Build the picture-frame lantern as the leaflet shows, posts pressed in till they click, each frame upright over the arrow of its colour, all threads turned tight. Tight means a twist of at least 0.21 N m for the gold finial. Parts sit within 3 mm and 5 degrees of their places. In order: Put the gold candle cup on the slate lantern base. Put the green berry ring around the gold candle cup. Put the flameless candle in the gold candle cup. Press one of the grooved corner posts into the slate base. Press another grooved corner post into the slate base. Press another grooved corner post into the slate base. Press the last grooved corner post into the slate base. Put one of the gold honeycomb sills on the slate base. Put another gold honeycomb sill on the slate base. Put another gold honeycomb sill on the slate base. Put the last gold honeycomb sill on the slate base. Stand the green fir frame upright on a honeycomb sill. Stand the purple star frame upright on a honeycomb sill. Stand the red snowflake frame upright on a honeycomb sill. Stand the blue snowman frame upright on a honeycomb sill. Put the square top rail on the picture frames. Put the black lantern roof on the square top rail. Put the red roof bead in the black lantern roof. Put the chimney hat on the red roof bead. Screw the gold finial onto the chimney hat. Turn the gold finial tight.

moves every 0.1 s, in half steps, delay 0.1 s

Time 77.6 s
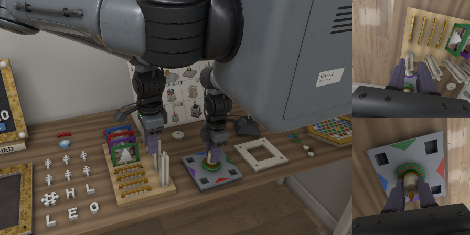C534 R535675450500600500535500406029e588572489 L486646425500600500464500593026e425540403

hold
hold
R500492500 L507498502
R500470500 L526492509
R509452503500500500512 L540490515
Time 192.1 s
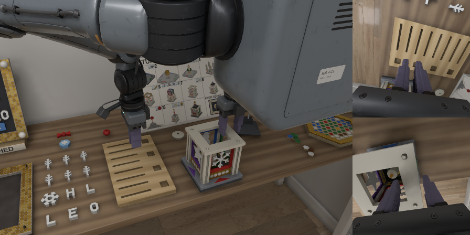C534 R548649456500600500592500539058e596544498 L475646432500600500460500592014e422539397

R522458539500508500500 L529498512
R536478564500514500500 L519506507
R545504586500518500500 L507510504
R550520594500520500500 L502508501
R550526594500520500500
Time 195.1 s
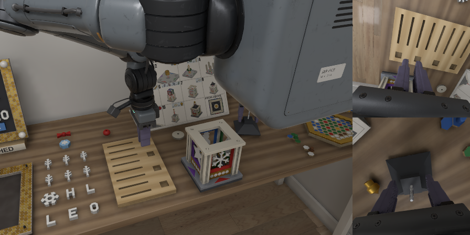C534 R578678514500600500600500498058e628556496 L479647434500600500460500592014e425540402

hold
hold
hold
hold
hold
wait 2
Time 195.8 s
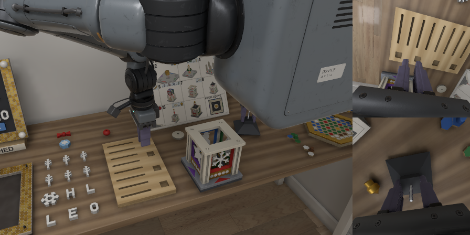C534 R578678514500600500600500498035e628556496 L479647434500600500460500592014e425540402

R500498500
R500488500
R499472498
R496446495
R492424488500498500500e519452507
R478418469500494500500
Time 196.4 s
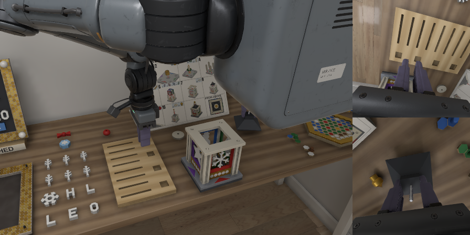C534 R577667512500600501600500499035e632550497 L480647434500600500460500592014e425540402

R465418448500490500500
R456422438498488499500
R455426434498488499500
R452428433500486500500
R452430433500486500500e465464509
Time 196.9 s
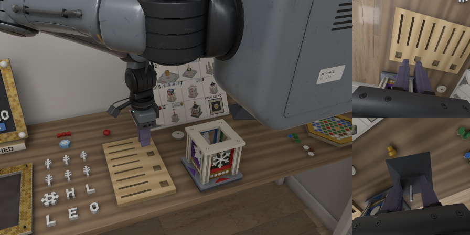C534 R566646495500600501600500510035e630540499 L479647434500600500460500592014e424541402

R452436431498486499500e455466510
R448446426498486499500e444474507 Le500500500
R443468417500484500500e429486507
R439486412500484500500
R438496412500484500500
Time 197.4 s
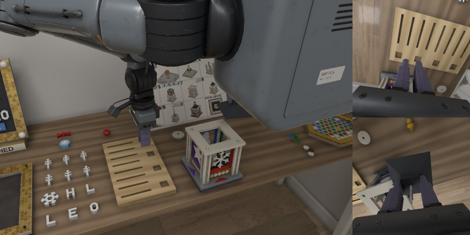C534 R553634476500600501597500523035e617534500 L480647434500600500460500592014e425540402

R440498414500484500500
R445496423498484501500e410500486
R452498433498486501500e413478481
R463498447500490500500e427482481
R473500458500492500500e449498484
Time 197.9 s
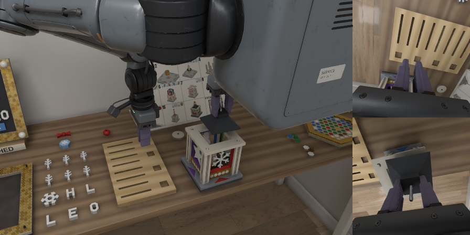C534 R537633453500600500593500537035e587533496 L479647434500600500460500592014e425540402

R482508474e470506490
R490514488
R497510497
hold
hold
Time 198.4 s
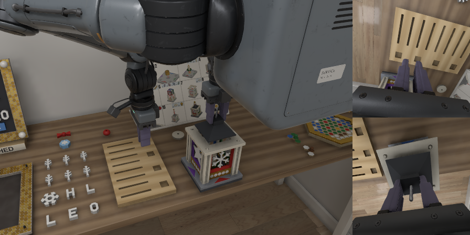C534 R535636450500600500592500539035e583534495 L479647434500600500460500592014e425540402

hold
R502506499500498500500
R502514499
R500516500
R500514500
R500514500
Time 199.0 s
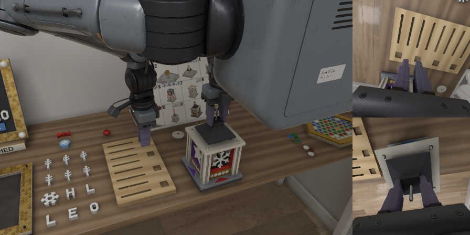C534 R535638450500600500592500539035e583536495 L479647434500600500460500592014e425540402

R500512500
R500508500
hold
hold
R500500500
hold
hold
hold
R500500500500500500513
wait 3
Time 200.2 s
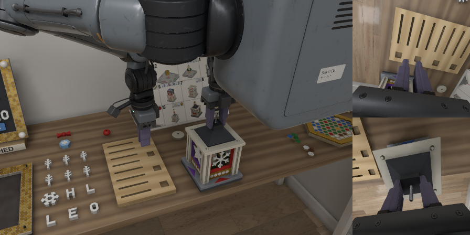C534 R535640450500600500592500540035e582538495 L479647434500600500460500592014e425540402

hold
hold
hold
hold
R500494500 L492504509501502502536
R500482500 L476516530501508502500
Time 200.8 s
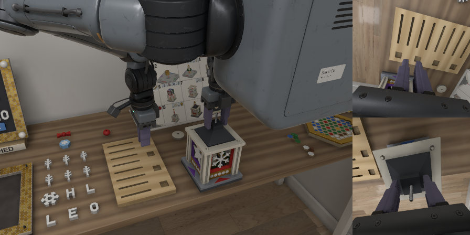C534 R535640450500600500592500540048e583537495 L479647434500600500460500592014e425540403

R501464504500500500496 L460528554500516500500
R502442508 L450536568500520500500
R512434517 L446538571502522499500e513508521
R526448544500502500500 L447538573502522499500e517508528
R540476567500504500500 L445538573500522500500e520512531
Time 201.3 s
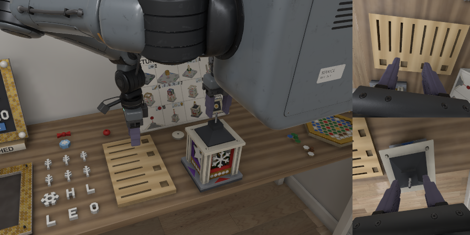C534 R537627453499600500592500540044e590528497 L467656450500600500476500597050e427543407

R544516576499506498500 L446540575500522500500e523516533
R543548573 L445538573500522500500e523532528
R540562569500504500500 L445538571501522502500
R540566569501504502500 L446538571502522501500
R537570566500504500500 L448538570502520499500
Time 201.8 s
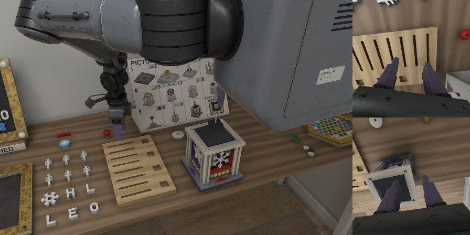C534 R548636473500600500594500535044e609534500 L451667471500600500498500600050e436551418

R533574559500504500500 L450534563500518500500
R532580555e525534499 L457530557501518502500
R533582553502504501500 L464528547501514502500
R530578551 L473528534501510502500e551542522
R527572548500504500500 L481528520
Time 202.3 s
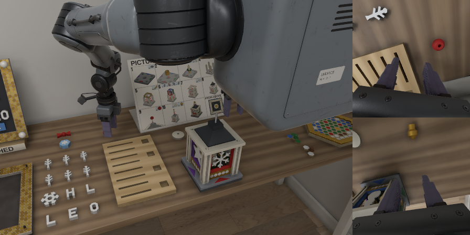C534 R558658489500600500595500532044e616544500 L440676486500600500514500599050e450561428

R524566543e520550492 L492524509502502499500
R519556534e518552490 L497516503
R516546526500502500500e508532493 L496508499501500502500
R511534524
R509524516 L501500502
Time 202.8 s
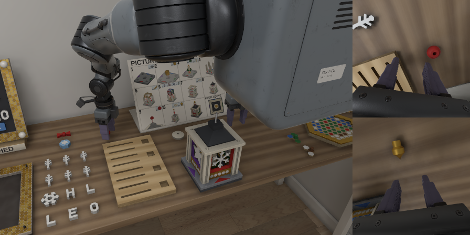C534 R563673499500600499595500530044e618554498 L438681488500600500516500599050e454565430

R505514509
R501506504
hold
hold
B503500500
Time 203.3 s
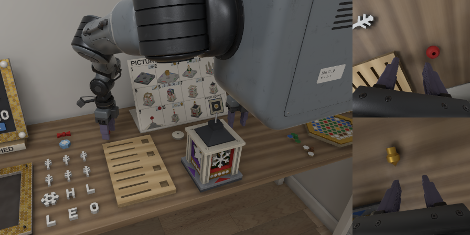C534 R564676501500600500595500530044e618556498 L438681488500600500516500599050e454565430

B513500500
B526500500
B533500500
B528500500
B514500500
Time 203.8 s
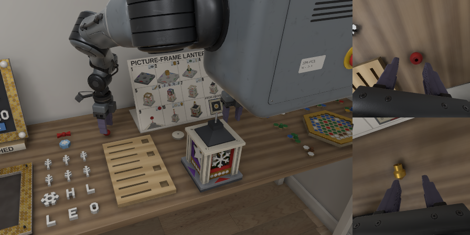C534 R559676512500600500595500530044e614556507 L433680499499600501516499599050e450565438

R504502493500500500500
hold
hold
L499498502
hold
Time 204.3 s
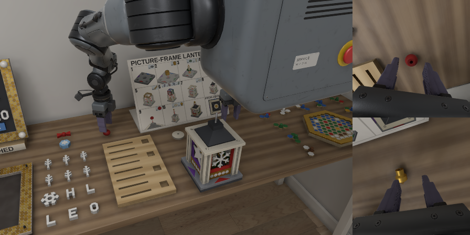C534 R559676513500600500595500530044e613556510 L433681500500600500516500599050e449565442

hold
hold
L500484500500514500500
L500472500500528500500
L498484501500534500500e489490499
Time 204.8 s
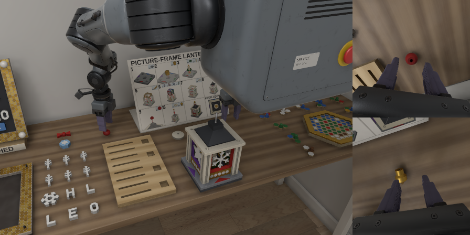C534 R559676513500600500595500530044e613556510 L433678500500600500523500597050e448564441

L502508501500532500500
L504520499499518498500
L500518500500506500500
L498510501500502500500
hold
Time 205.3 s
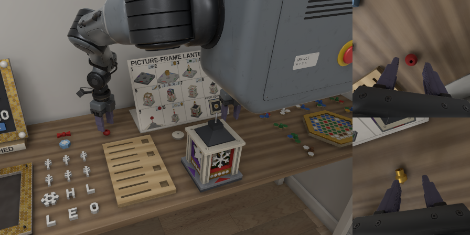C534 R559676513500600500595500530044e613556510 L433681500500600500541500591050e449565442

L500502500
hold
L500504500
L500516500
L500530500
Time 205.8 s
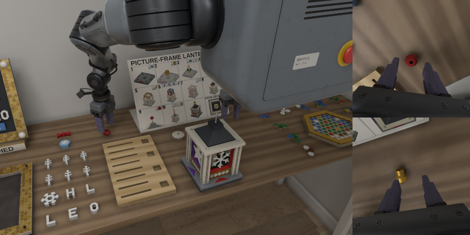C534 R559676513500600500595500530044e613556510 L432682500500600500541500591050e451567442

L500534500
L500528500499500502500
L501518502
L501510502
hold
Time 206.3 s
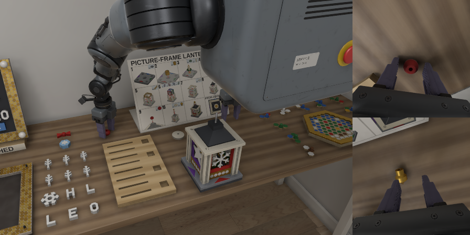C534 R559676513500600500595500530044e613556510 L433689500500600500541501591050e460575444

L498502501
L500502500502500499470
hold
hold
hold
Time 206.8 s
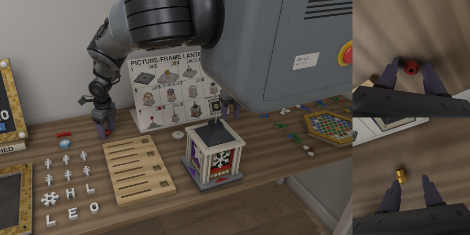C534 R559676513500600500595500530044e613556510 L433689500500600500541500591039e459575443

hold
hold
L500498500
L500488500
L499474498
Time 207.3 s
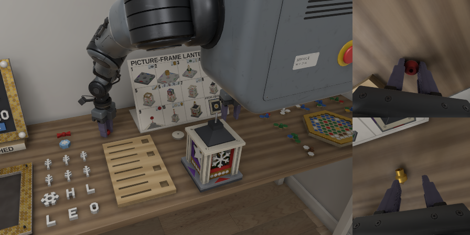C534 R559676513500600500595500530044e613556510 L433688500500600500541500591029e457573443

L505450496498502501500
L520428490498506501500e422436478
L546424480499514498500e418434465
L569432466499520498500e433440464
L583444458499524498500e451450471
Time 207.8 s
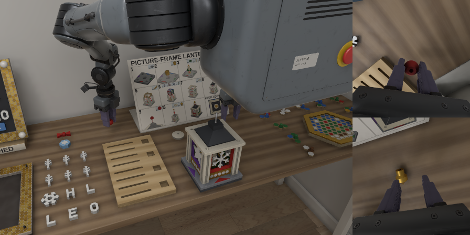C534 R559676513500600500595500530044e613556510 L440673497499600500548500588029e441560438

L589450456499526498500e466458479
L590452453498526499500
L590452453498526499500
L589452456500526500500
L587452457500526500500
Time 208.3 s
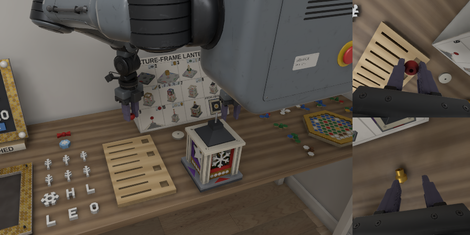C534 R559676513500600500595500530044e613556510 L467657484499600501570500572029e432547432

L586452455498526499500
L589450456498526499500
L589452456498526501500e520474525
L587452457500526500500e529462533
L587450457499526498500e536462537
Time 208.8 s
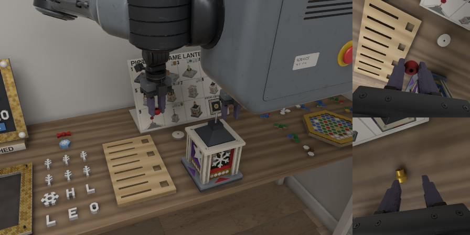C534 R559676513500600500595500530044e613556510 L491643471499600501585500552029e436539438

L587450457498524499500
L586452455498524501500
L587452457500526500500
L585452457500526500500e561460542
L584454460498524501500e572444543
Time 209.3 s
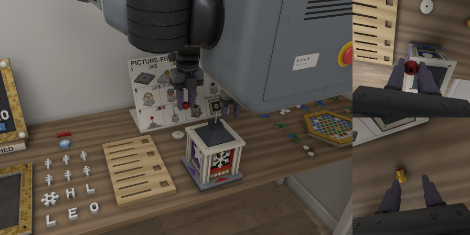C534 R559676513500600500595500530044e613556510 L515629459499600501595500530029e450531449

L578464461498522499500e576446535
L569476464498520499500e567466528
L558484470500518500500
L547492477500514500500
L529504487499508498500
